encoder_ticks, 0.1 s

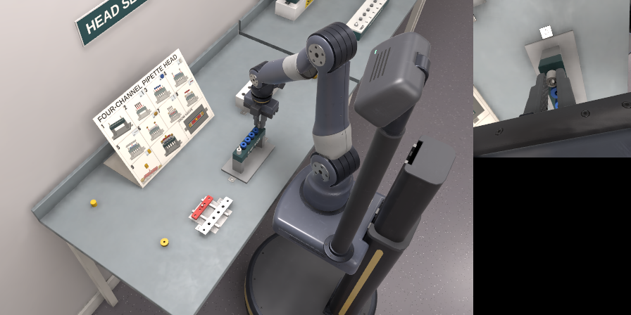R joints 18 21 111 0 48 -108, 374 -103 134, 0 0 -100, -100 0 0, 14. Torso joints 549. Base. Camera -111 793 1262, 33 -51 -79, -84 -55 1
2254,2285,3316,2045,2590,820,14,549,0,0,2048

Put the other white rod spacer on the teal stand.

2254,2301,3322,2046,2565,819,11,549,0,0,2048
